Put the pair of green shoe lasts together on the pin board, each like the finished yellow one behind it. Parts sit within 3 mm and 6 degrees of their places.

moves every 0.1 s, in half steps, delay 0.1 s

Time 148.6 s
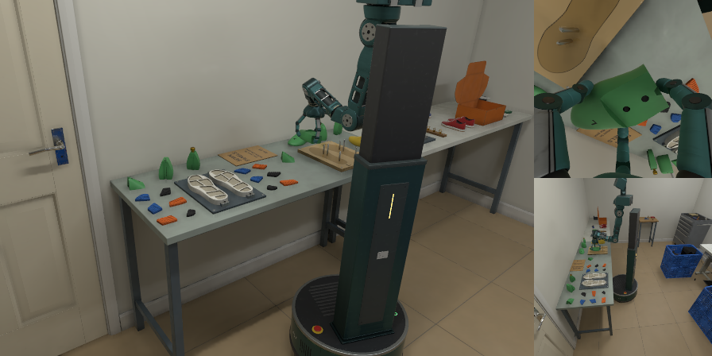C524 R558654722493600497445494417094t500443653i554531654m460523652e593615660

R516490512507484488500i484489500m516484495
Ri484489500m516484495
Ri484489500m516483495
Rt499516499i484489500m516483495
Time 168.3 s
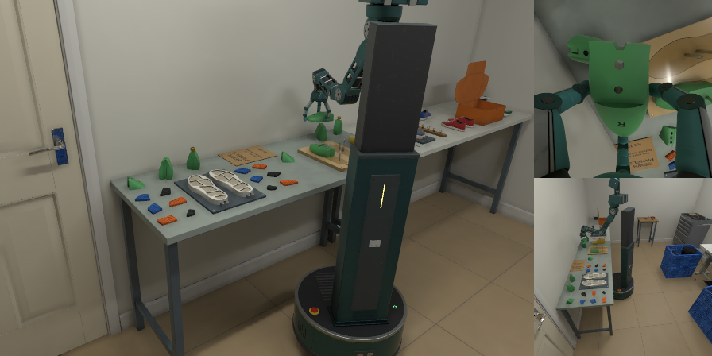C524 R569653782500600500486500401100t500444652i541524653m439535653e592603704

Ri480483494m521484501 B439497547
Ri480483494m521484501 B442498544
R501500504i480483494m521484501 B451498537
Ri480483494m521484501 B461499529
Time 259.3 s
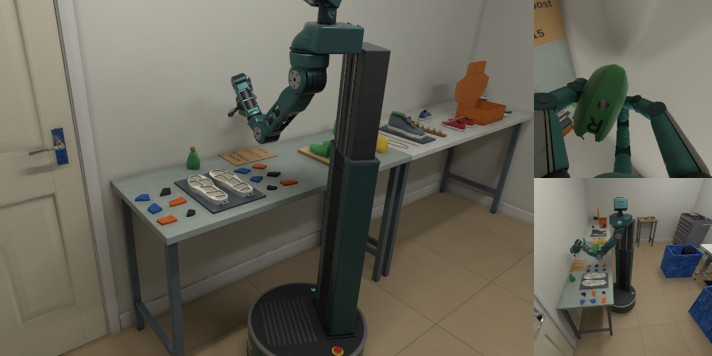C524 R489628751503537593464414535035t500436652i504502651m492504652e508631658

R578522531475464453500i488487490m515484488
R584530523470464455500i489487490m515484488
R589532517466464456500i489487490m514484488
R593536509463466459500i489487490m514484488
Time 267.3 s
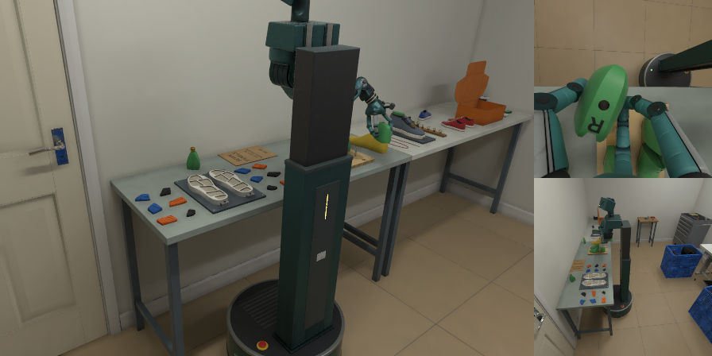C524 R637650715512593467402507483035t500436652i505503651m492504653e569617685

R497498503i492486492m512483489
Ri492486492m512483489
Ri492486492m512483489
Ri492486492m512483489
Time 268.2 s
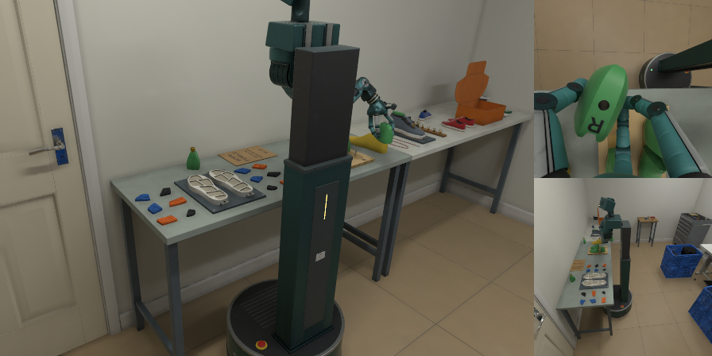C524 R637650715512593467402507484035t500436652i505503651m492504653e569617686

R498498501i492486492m512483489 B500500500
R488502508500496500500i492486492m512483489
R477506520498490501500i492486492m512483489
R462512532498482501500i492486492m512483489
R448514543499474502500i492486492m512483489
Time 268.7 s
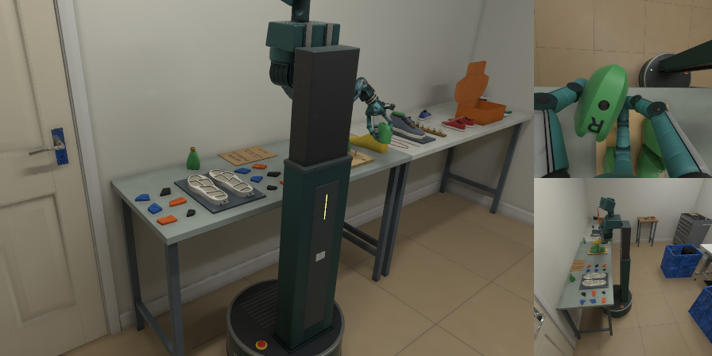C524 R634651718513593467402506479035t500436652i505503651m492504653e566619686

R431520554499468502500i492486492m512483489
R423524563497464505500i492486492m512483489
R424528561497466505500i492486492m512483489
R435528553499470504500i492486492m512483489
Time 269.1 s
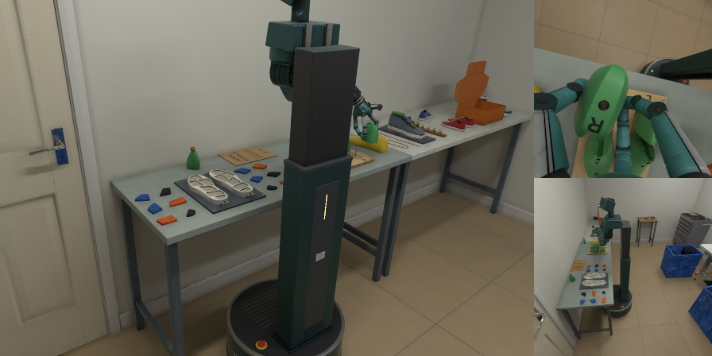C524 R619656730518593469410503456035t500436652i505503651m492504653e557624688

R455536537499478502500i492486492m512483489
R477540520i492486492m512483489
R491528505500496500500i492486492m512483489
Ri492486492m512483489
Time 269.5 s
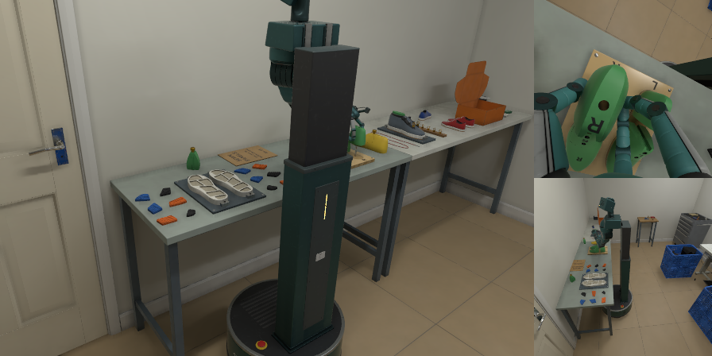C524 R611664737521593470417501445035t500436652i505503651m492504653e552626688

R500498500i492486492m512483489
Ri492486492m512483489
Ri492486492m512483489
R502502499502500501500i492486492m512483489
R502506499504502501500i492486492m512483489
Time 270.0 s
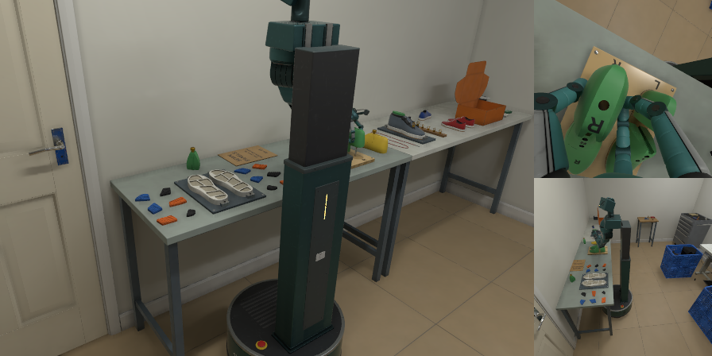C524 R611664737521593471417501444035t500436652i505503651m492504653e553626688

R501508498i492486492m512483489
R500508500i492486492m512483489
R500510500i492486492m512483489
R500510500i492486492m512483489
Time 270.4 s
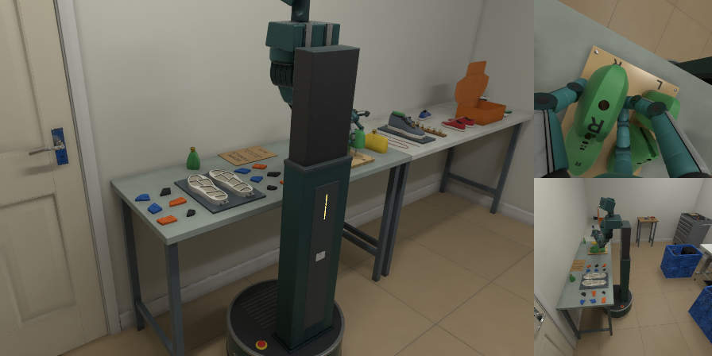C524 R611666737520594472416502445035t500436652i505503651m492504653e553627687

R499510498i492486492m512483489
R500512500i492486492m512483489
R500512500i492486492m512483489
R500510500i492486492m512483489
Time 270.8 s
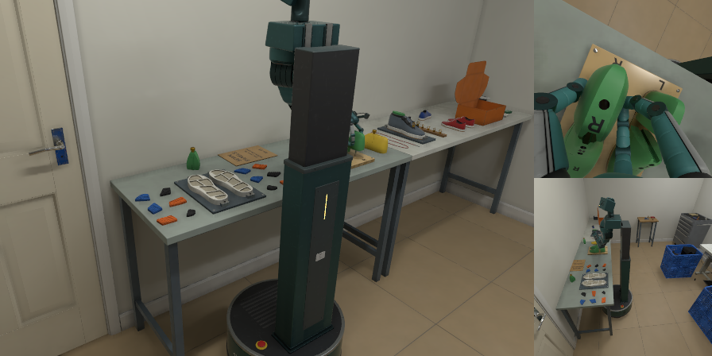C524 R611669737520594472416502445035t500436652i505503651m492504652e552627687

R500510500i492486492m512483489
R500510500i492486492m512483489
R500510500i492486492m512483489
R500510500i492486492m512483489
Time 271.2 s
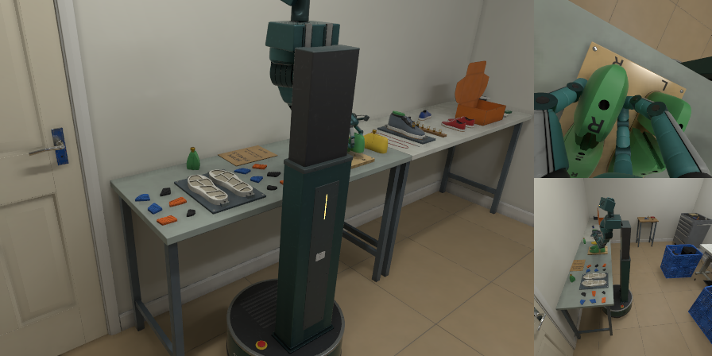C524 R611672737520594472416502445035t500436652i505503651m492504652e552628687

R500508500i492486492m512483489
R500508500i492486492m512483489
R500510500i492486492m512483489
R500510500i492486492m512483489
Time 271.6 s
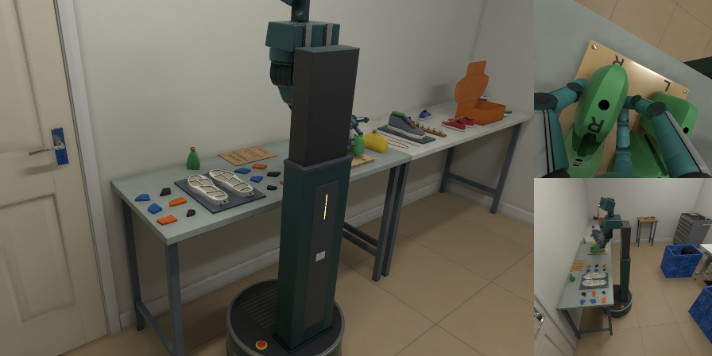C524 R611674737520594472416502445035t500436652i505503651m492504652e552628687

R500510500i492486492m512483489
R500510500i492486492m512483489
R499510498i492486492m512483489
R500510500i492486492m512483489
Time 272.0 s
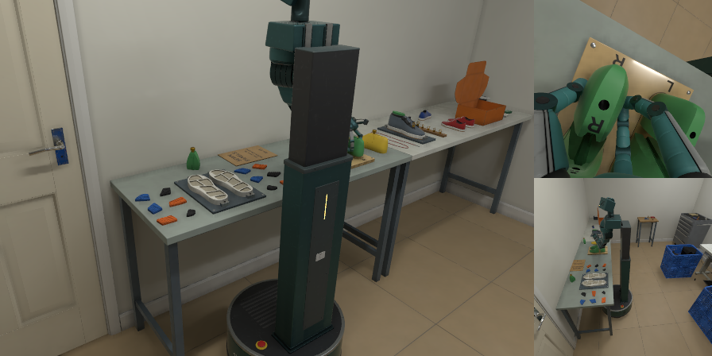C524 R611676737520594472416502445035t500436652i505503651m492504652e552628686

R500510500i492486492m512483489
R500510500i492486492m512483489
R499508498i492486492m512483489
Ri492486492m512483489
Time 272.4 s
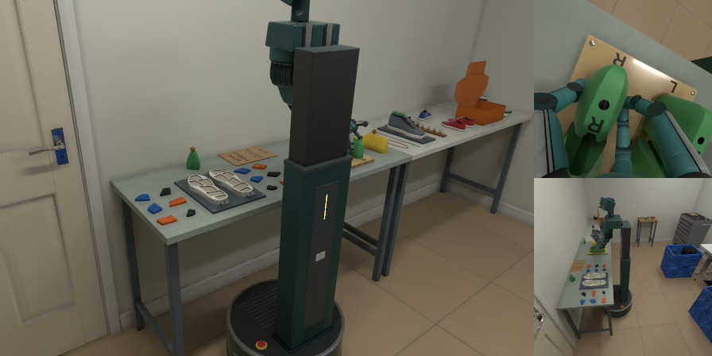C524 R611679737520594472416502445035t500436652i505503651m492504652e552628686

Ri492486492m512483489
R500502500i492486492m512483489
Ri492486492m512483489
Ri492486492m512483489
Rt500492500i505503500m495503500
Rt500489499
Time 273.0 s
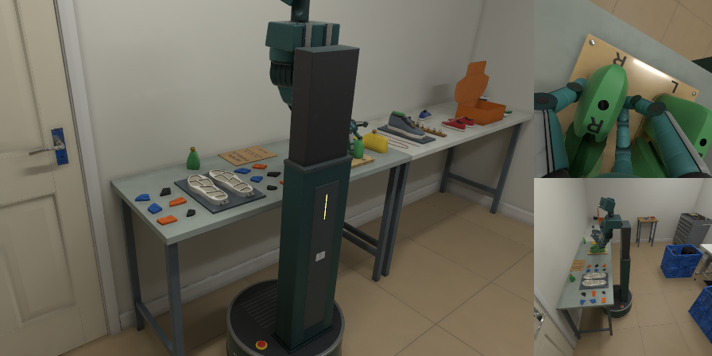C524 R611679737520594472416502445037t500435652i505503651m492505652e552628686

Rt500487498
R500502500t500489498i505503500m495503500
Rt500496500i506503500m495503499
Rt500501502i506503501m494503500
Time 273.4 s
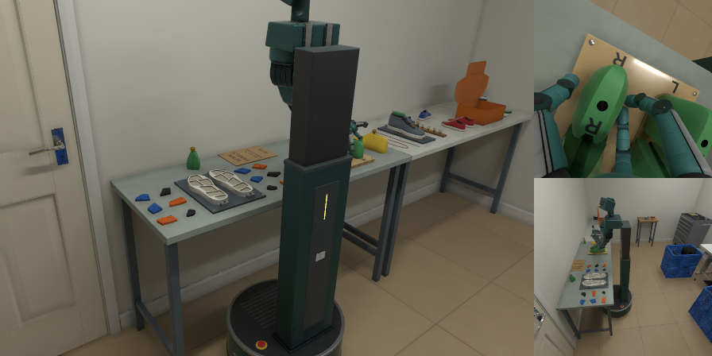C524 R611679737520594472416502445055t500421650i511506651m486508652e552628686

Ri507504502
Rt500501502m497502501
Rt500499501i504502501
Rt500497500
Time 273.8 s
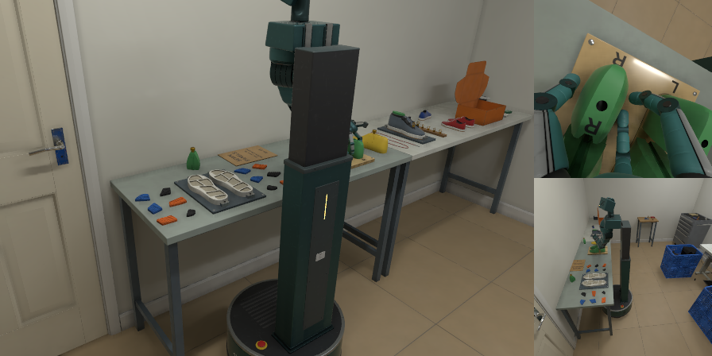C524 R611679737520594472416502445063t500423652i518510653m482511652e552628686

Rt500496500
Rt500496500
hold
R500484500
R500450500
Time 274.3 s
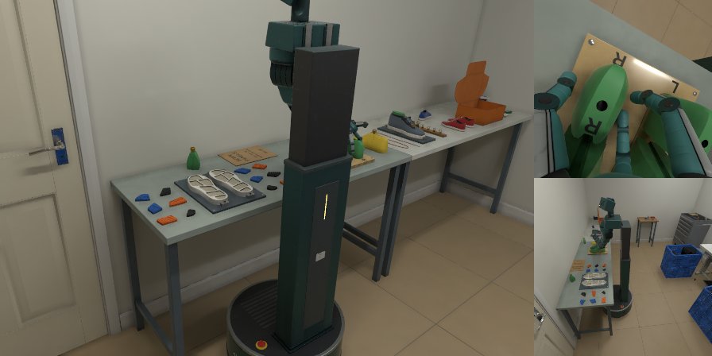C524 R611679737520594472416502445066t500418652i519511653m482511652e552628686

R490420503501498502500
R467404510502496501500
R437406519507492502500
R403424525509488503500
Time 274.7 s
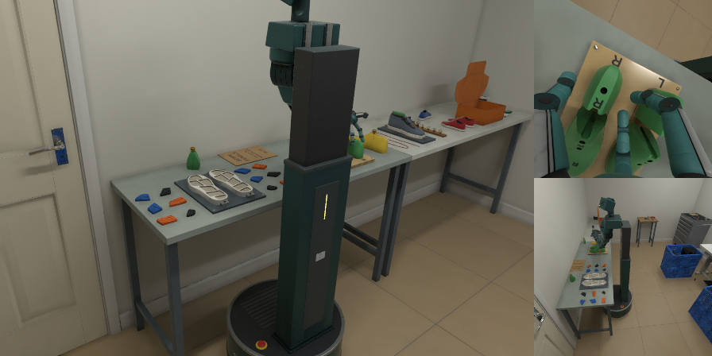C524 R607662738521594474418503443067t500418652i519511653m482511652e550628688

R378444526510484505500
R368458521510484505500
R365466516511482507500
R362476508511480507500
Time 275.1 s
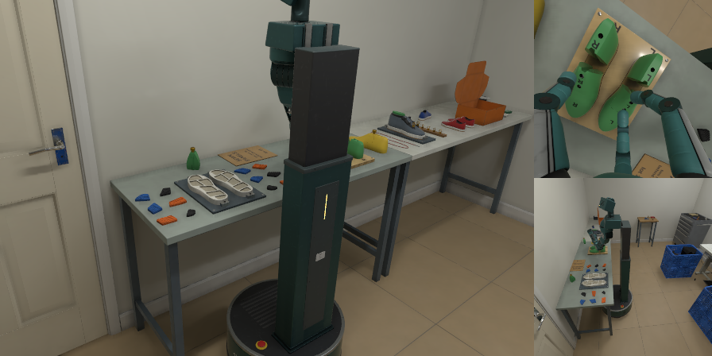C524 R582651743520597485425506435067t500418652i519511653m482511652e538632688

R362484500509478508500
R360490494509478510500
R361492488507476510500
R361492482507474510500
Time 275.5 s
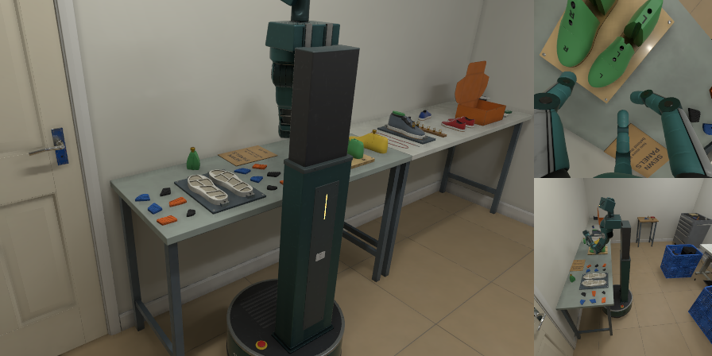C524 R553647743516599495436507424067t500418652i519511653m482511652e525637684

R363492475505472511500
R364494470505472511500
R366496465503470511500
R367496461503468511500
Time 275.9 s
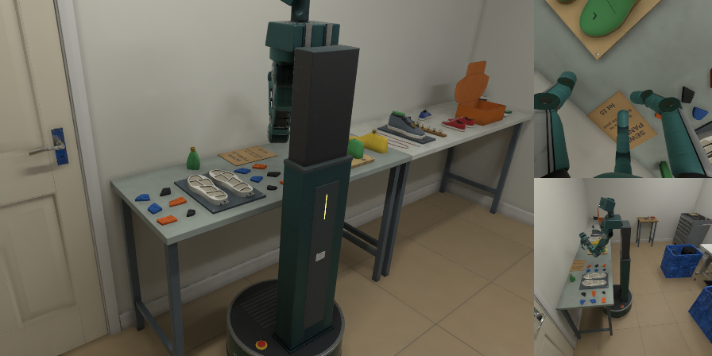C524 R520645737509600503455507411067t500418652i519511653m482511652e514640678

R366496459503466510500
R366496459503464510500
R366498457502464508500
R369500454500464506500
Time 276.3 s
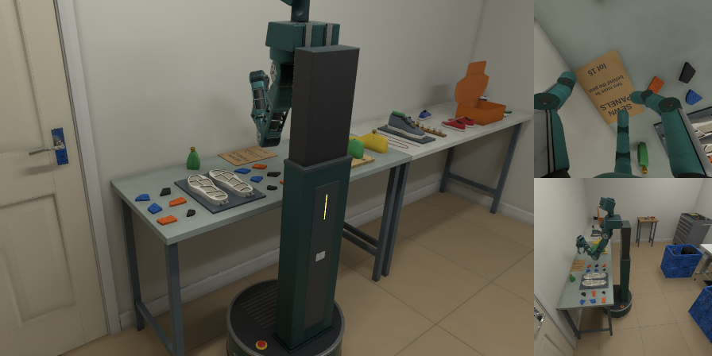C524 R492645728502600507478508403067t500418652i519511653m482511652e504642672

R372502449498462507500
R374504444497462505500
R375506438495462504500
R377508433494464500500
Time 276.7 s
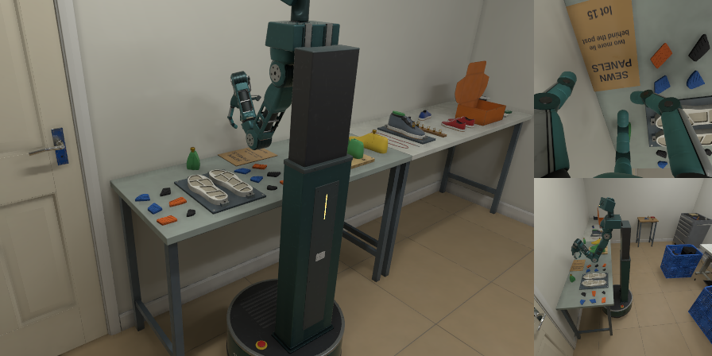C524 R468645718498600506502506400067t500418652i519511653m482511652e494641666

R381510432494464500500
R381510432494464500500
R387510432496466499500
R399510435497468497500
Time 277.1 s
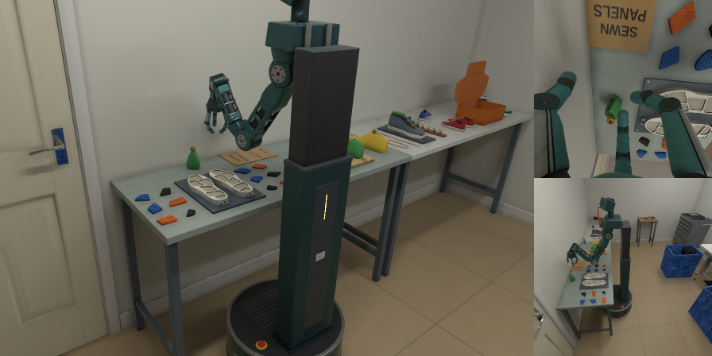C524 R443647703498600501528502404067t500418652i519511653m482511652e483639660

R419514445498474499500
R441522457498480501500
R463522474500488500500
R484514488
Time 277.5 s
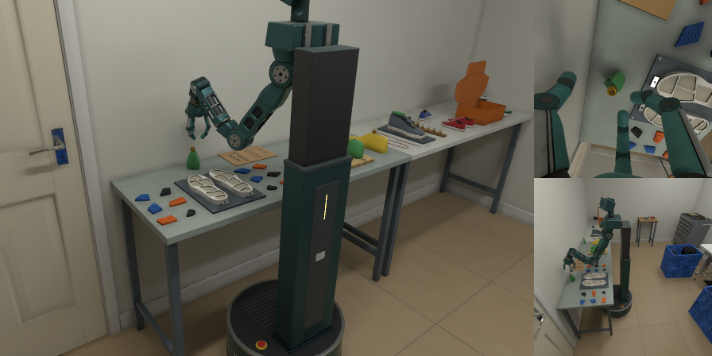C524 R427651692500600500545500411067t500418652i519511653m482511652e479638655

hold
hold
hold
hold
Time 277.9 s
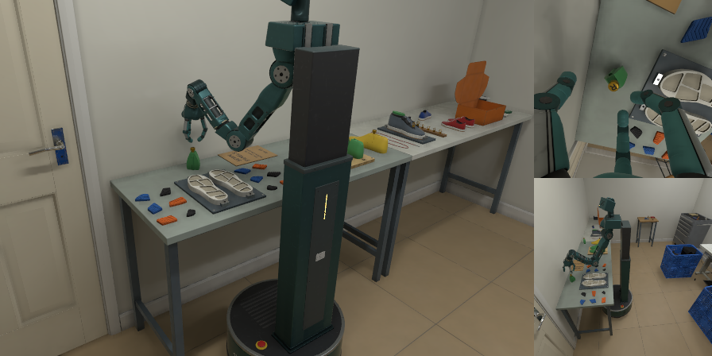C524 R426652691500600500546500411067t500418652i519511653m482511652e479638654

hold
R501500502
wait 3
Rt500509502i505503499m495503500
Rt500519504
Rt500519504i505503500m494503500
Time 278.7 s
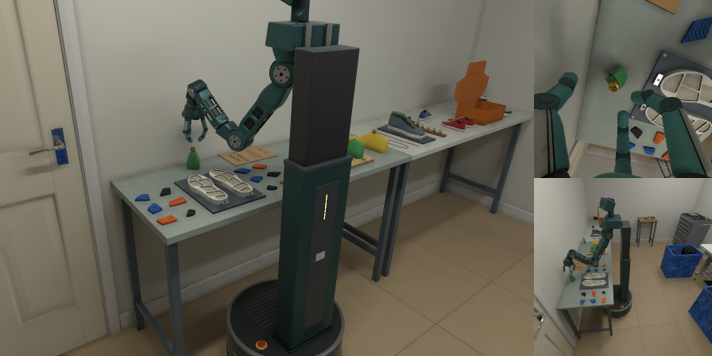C524 R426652691500600500546500411065t500427655i522512652m478512652e479638655

Rt500519502i507504500m494504500
Rt500519501m494503500
Rt500519500
Rt500515498
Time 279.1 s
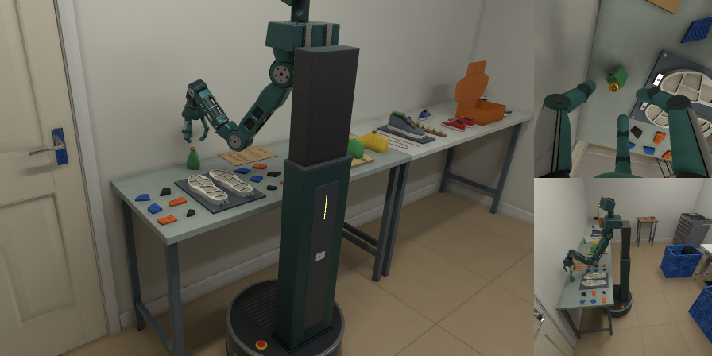C524 R426652691500600500546500411058t500452657i528516652m472516652e479638655

Rt500511497
Rt500508497
Rt500507497
hold
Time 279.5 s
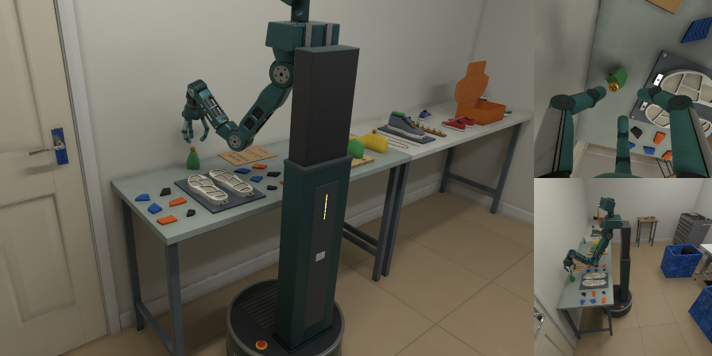C524 R426652691500600500546500411051t500465653i528516652m471517652e479638655

hold
R499508502
R494518508
R491524513
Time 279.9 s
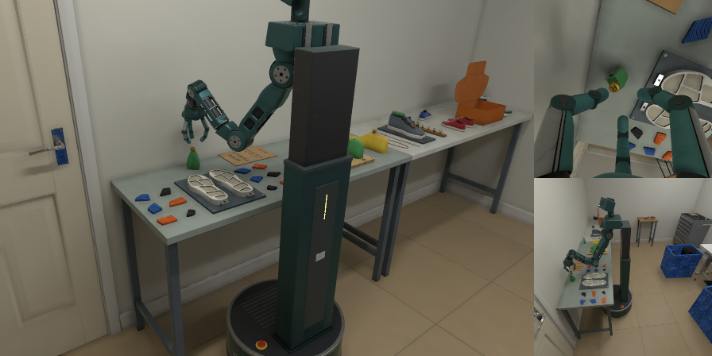C524 R426654692500600500546500411049t500467652i528516652m471517652e479638655

R488524516
R490526514
R493528511
R495528506
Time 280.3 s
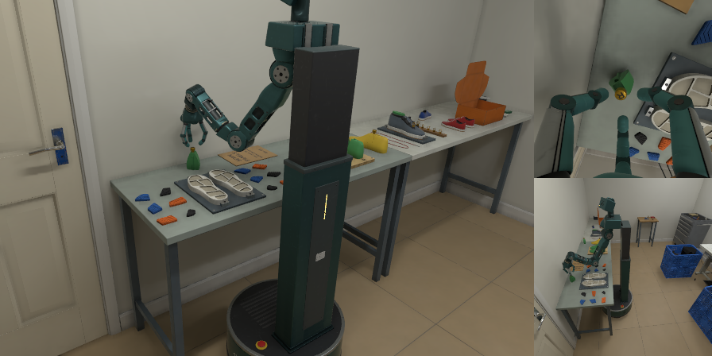C524 R424659695500600500546500411049t500467652i528516652m471517652e480639655

R498526501
R500522500
R500518500
R500512500
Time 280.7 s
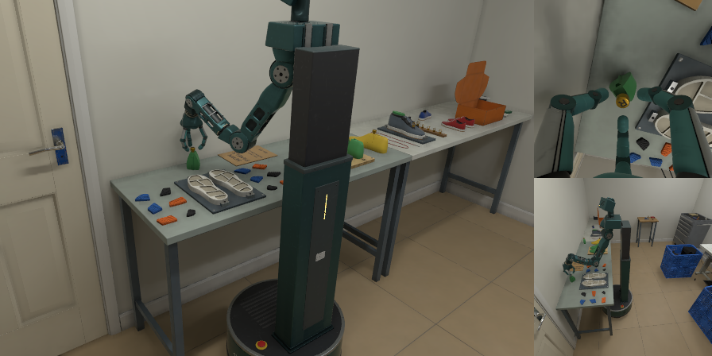C524 R423664695500600500546500411049t500467652i528516652m471517652e482640654

R500508500
hold
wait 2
Rt500504500i496498500m504498500
hold
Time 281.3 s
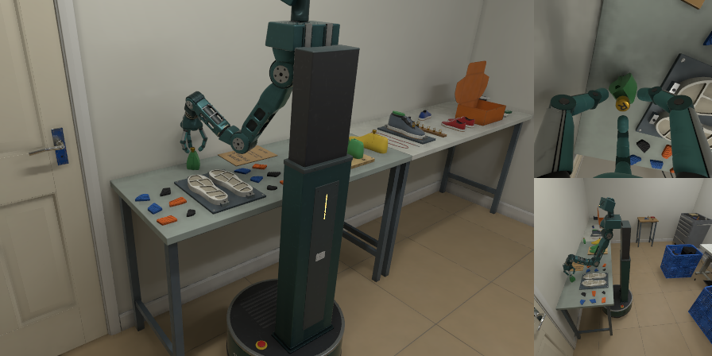C524 R423665695500600500546500411049t500467652i528516652m471517652e483640654

Rt500504500m504498500
Rt500504500i496498500m504498500
Rt500504500m504498500
Rt500504500i496498500m504498500
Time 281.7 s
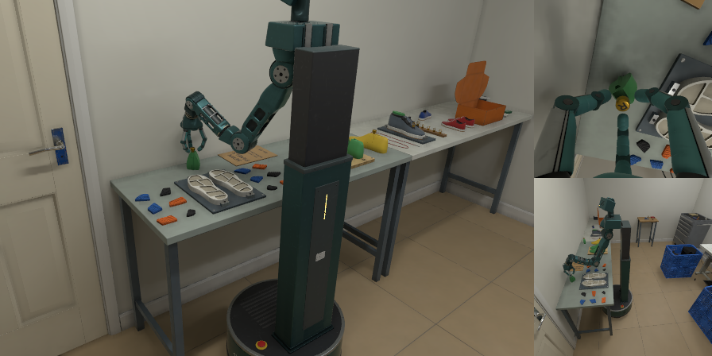C524 R423665695500600500546500411038t500473652i524514652m476514652e483640654

R500500500498498501500t500504500i496498500m504498500
Rt500504500i496498500m504498500
R500500500500500500500t500504500i496498500m504498500
Rt500504500i496498500m504498500
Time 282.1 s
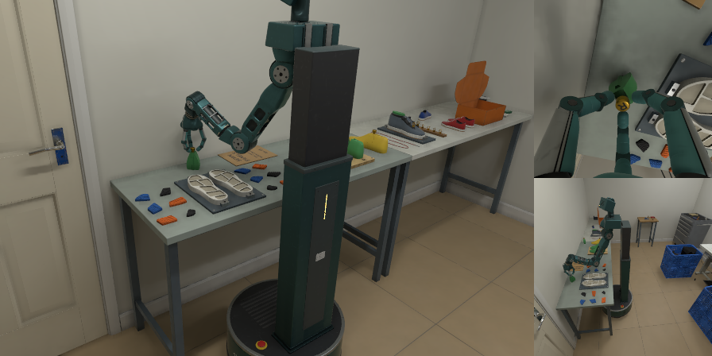C524 R423665695500600500546500411027t500478652i519511652m481511652e483640654

Rt500504500i496498500m504498500
Rt500504500i496498500m504498500
Rt500504500i496498500m504497500
Rt500499500i501500500m504497500
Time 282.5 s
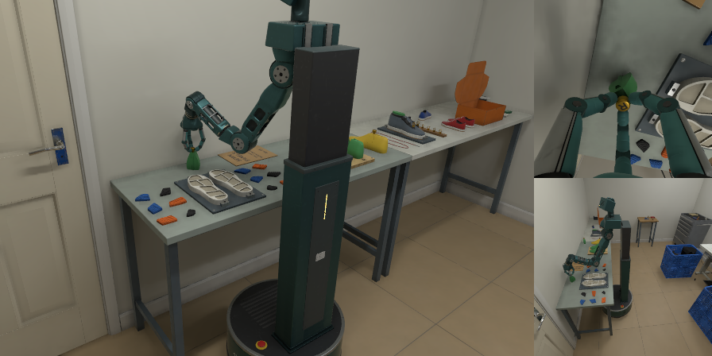C524 R423665695500600500546500411020t500482652i516509653m485509653e483640654

Rt500504498i494497497m506497497
Rt500513493i483490490m516491490
Rt500518491i479488487m520489486
Rm519489488
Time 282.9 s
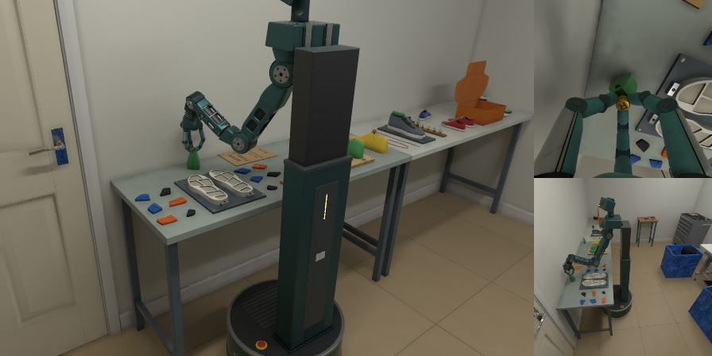C524 R423665695500600500546500411016t500483652i514508652m487507652e483640654

Rt500516492
hold
hold
R500478500
R505458503500502500500
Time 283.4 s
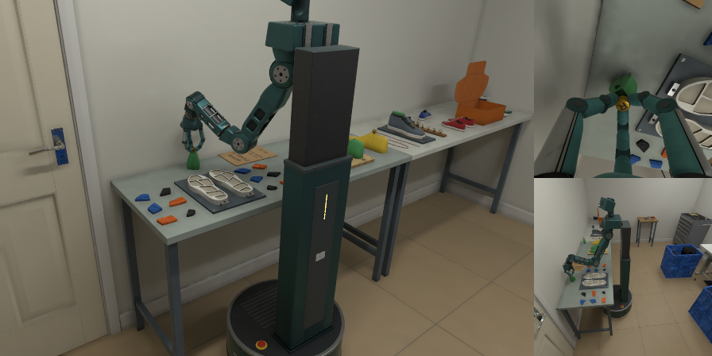C524 R423664695500600500546500411016t500483652i514508652m487507652e482640654

R522442518499512502500
R545438539497524505500t500517491i480487487m519488487
R572442560496538507500t500519490i477486485m522487485
R594452574496550507500t500521488i475484482m524486482
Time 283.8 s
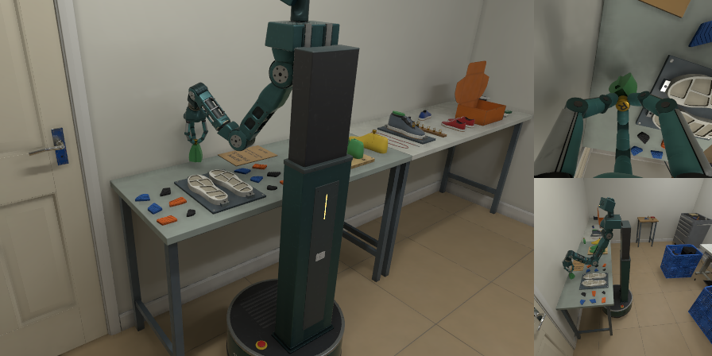C524 R429653700497600499535500406015t500483652i514508652m487507652e481638660

R606460581497556509500t500522488i474484481m526485481
R608466582497558511500i474484481
R605470585502556512500i474484481m525485481
R600474589505554511500i474484481m525485481
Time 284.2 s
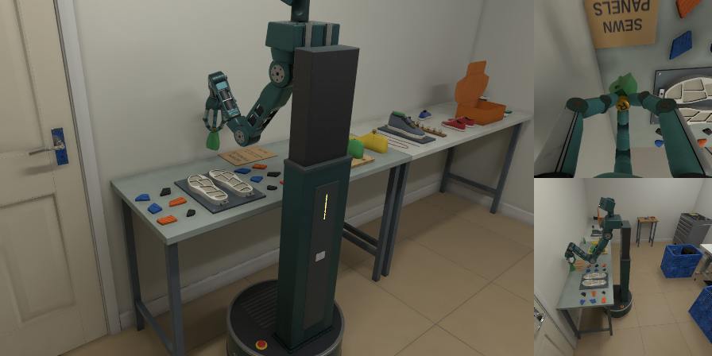C524 R451645717488599499495498400015t500483652i514508651m487507652e489637670

R603476590509554508500i474483481m525485481
R605478585509552508500i474483481m525485481
R610480580506552506500i474483481m525485481
R612484575504550505500i474483481m525485481
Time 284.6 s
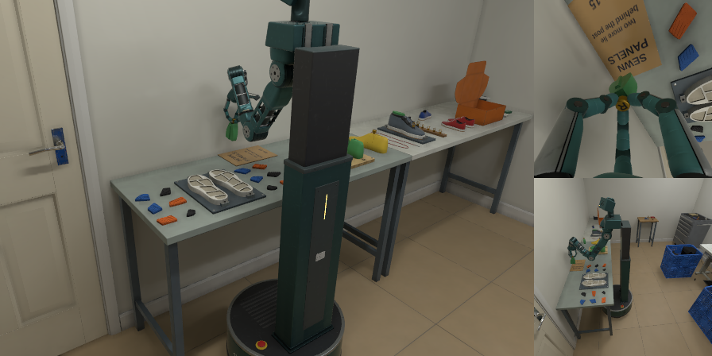C524 R473640736483598510458502409015t500483652i514508651m487507651e497635680

R618484571503550503500i474483481m525485481
R618486567503548503500i474483481m525485481
R622488559501548502500i475483481m525485481
R626490552501548502500i475483481m525485481
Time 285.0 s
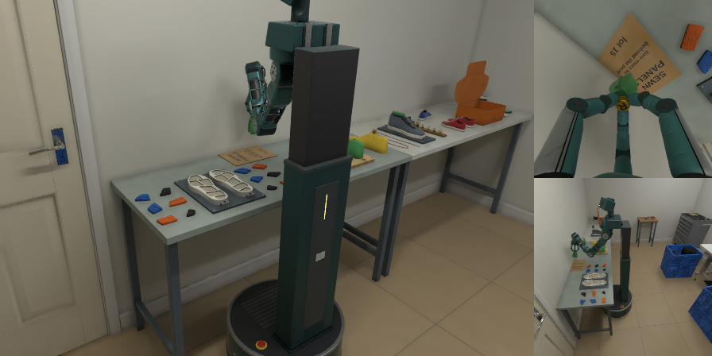C524 R498637751484597517428500430015t500483652i514508651m487507651e508631689

R628490545498546501500i475483481m525485481
R631490540496546501500i475483481m525485481
R631492533496544499500i475483481m525485481
R635494526494544500500i475483481m525485481
